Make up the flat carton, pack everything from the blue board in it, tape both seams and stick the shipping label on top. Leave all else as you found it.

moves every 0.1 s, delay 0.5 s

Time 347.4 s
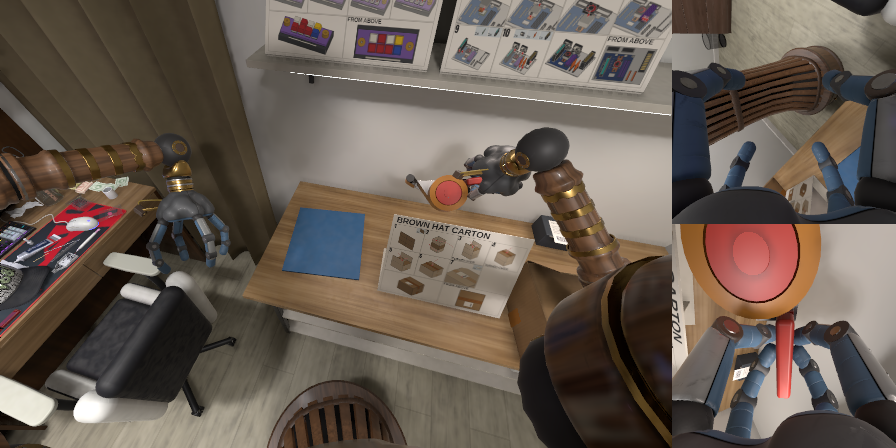C552 R610629393514579559562446558024t500477677i521505676m505520676r482495675e645630277 L408650342511574434422547540129t500574679i575500679m500425678r425500678e352562302

R468477498514473511500t502525483e487518494
R468477498516473511500t502525483e484520498
R469477498517475511500t502525483e481520502
R470478499517477511500t502525483e480519506
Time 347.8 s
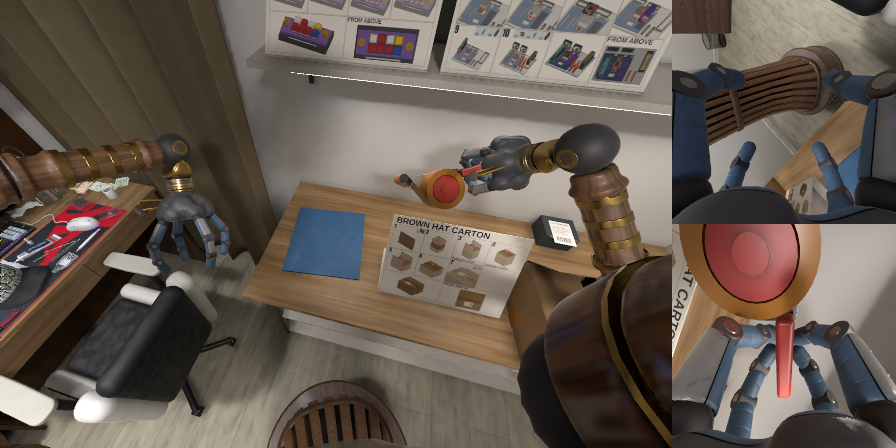C552 R596615389482571568544444570024t500477677i521505676m505520676r482495676e646632271 L408650342511574434422547540129t500574679i575500679m500425678r425500678e352562303

R474482499515481509500t502525483e482516508
R481487499512486508500t502525483e485513508
R489492499507492505500t502525483e490508506
R496496499502497503500t503525483e495503504
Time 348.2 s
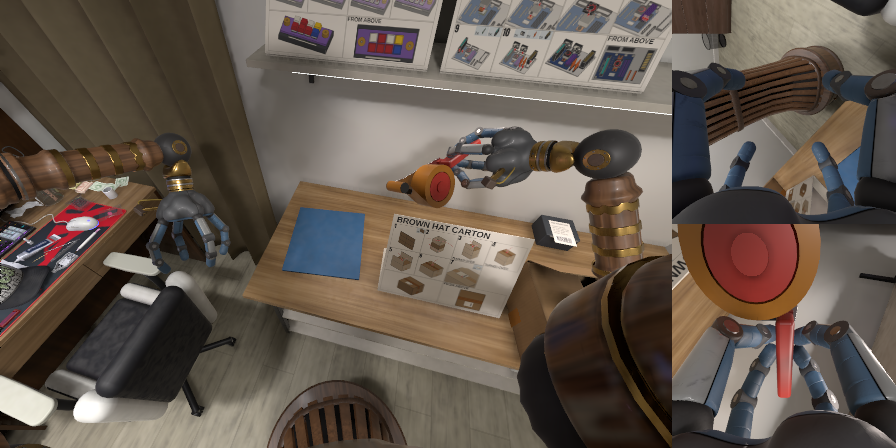C552 R580605389446551567523432570024t500477677i521505676m505521676r482495676e640638268 L408650342511574434422547540129t500574679i575500679m500425678r425500678e352562303

R499497498t503525483e499500503
Rt503525483
Rt503525483
Rt503525483
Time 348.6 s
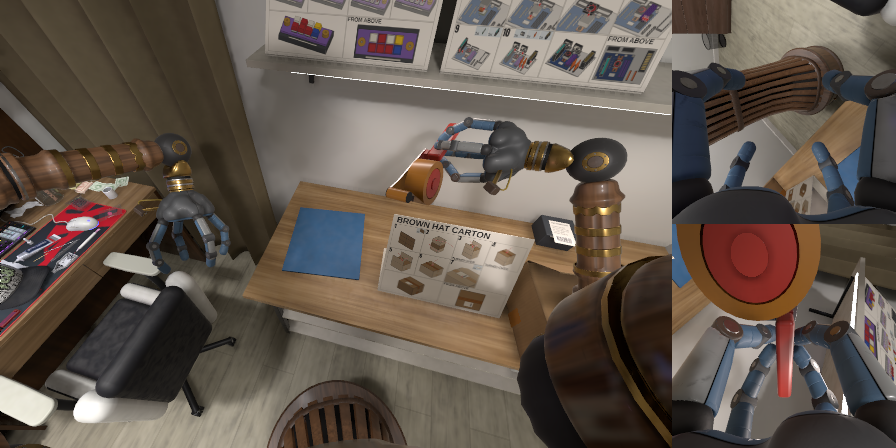C552 R570598388425531559514421559024t500477677i521505676m505521676r482495676e633645270 L408650342511574434422547540129t500574679i575500679m500425678r425500678e353562303

Rt503525483 B500499499
R500498499499500501500t503525483 B497494493
Rt503525482 B493486483
R504499497t503525482 B489477473
Rt503526482 B486469463
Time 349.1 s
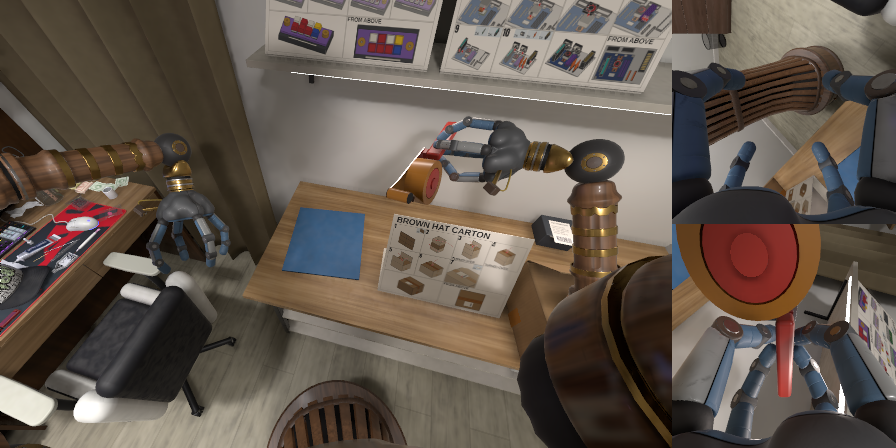C552 R569597388424529558514420559024t500477677i521505676m505521676r482495676e632646270 L408650342511574434422547540129t500574679i575500679m500425678r425500678e352562303

Rt503526483 B482461453
Rt503526483 B478455445
Rt503526482 B475450438
Rt503526482 B472446433
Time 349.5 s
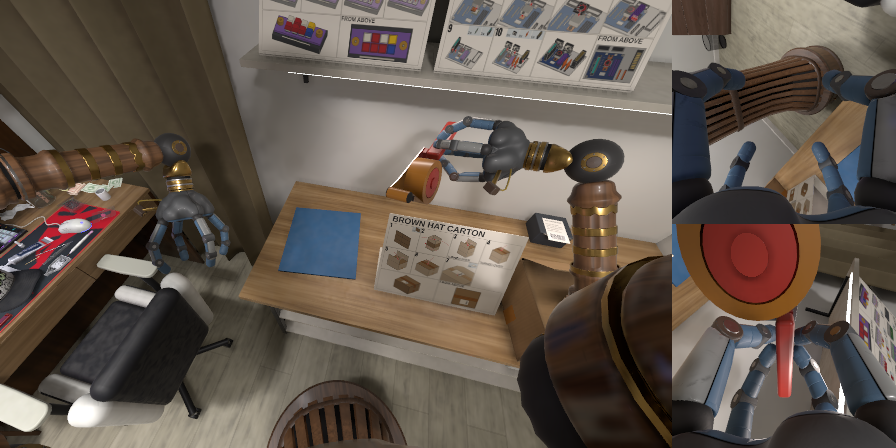C552 R570597388424530558514420559024t500477677i521505676m505521676r482495676e634646270 L409651342512574434422548540129t500574679i575500679m500425678r425500678e355562302

Rt503526482 B470443429
Rt503526482 B469441426
Rt503526482 B469441425
Rt503526483 B469441426
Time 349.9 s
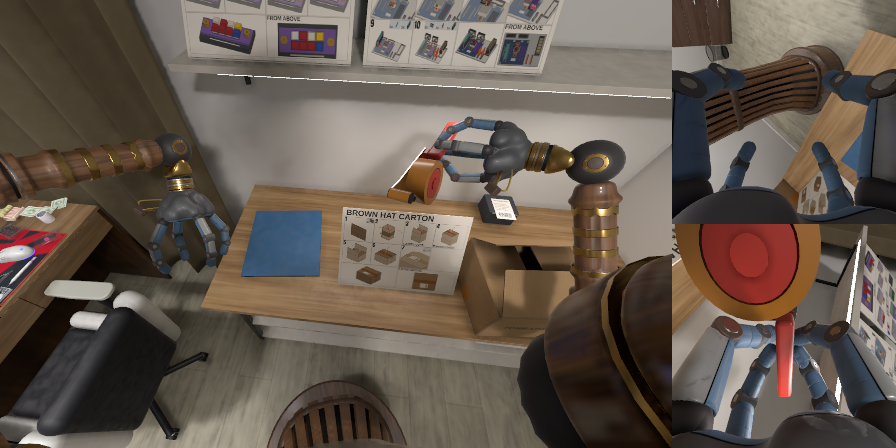C552 R570597388424529558514420559024t500477676i521505676m505521676r482495675e633647269 L409650342511574434422548540129t500574679i575500679m500425678r425500678e353562302

Rt503526483 B470442428
Rt503526483 B472445431
Rt503526483r526522481 B475450437
Rt503526483 B477455444
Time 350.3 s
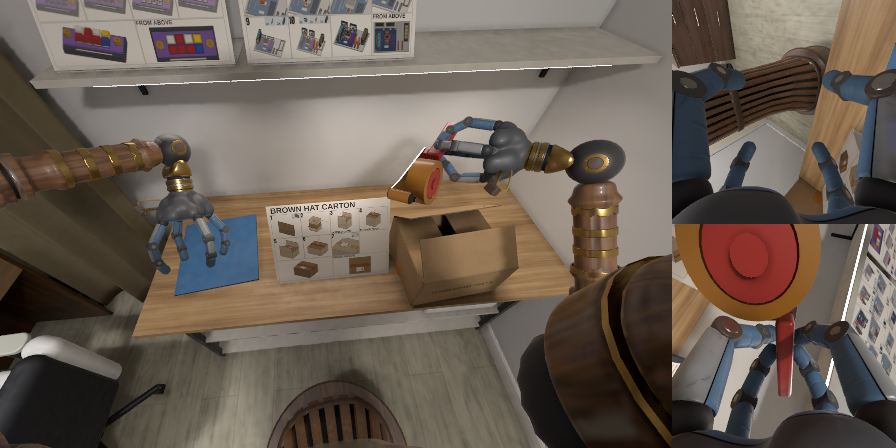C552 R570597388424529558514420559024t500477676i521505676m505521676r482495675e632647269 L409650342511574434422547540129t500574679i575500679m500425678r425500678e352562302

Rt503525483 B480461451
Rt503525483 B485468460
Rt503525483 B489476470
Rt503525483 B493485481
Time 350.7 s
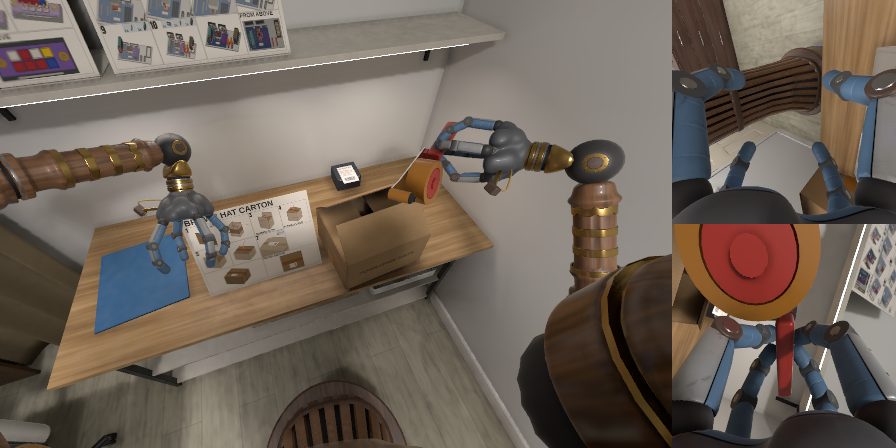C552 R569597388424529558515420559024t500477676i521505676m505521676r482495676e631646270 L408650342511574434421547540129t500574679i575500679m500425678r425500678e351562302

Rt503525483 B497493491
Rt503525483
Rt503525483
Rt503525483i473478481
